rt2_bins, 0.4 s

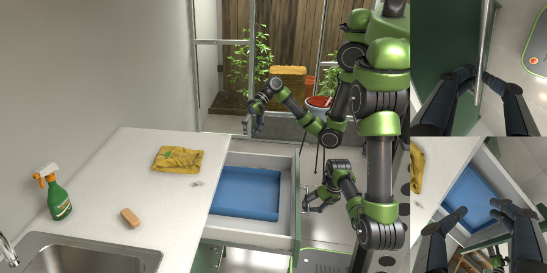R 475 -179 239, 20 24 -95, -61 -73 -31, 40, tips 0 -29 146, 12 28 147, -12 28 147. L 212 63 29, 66 0 -75, -75 0 -66, 0, tips 0 4 142, 12 1 143, -12 1 143. Base. Camera 331 1169 994, 22 -84 -50, -97 -23 -5

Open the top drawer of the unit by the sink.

0 128 128 128 128 128 128 175 128 128 128 128 128 128 128 128 128 124 128 128 129 130 128 255 128 128 128 128 128 128 128 128 128 128 128 128
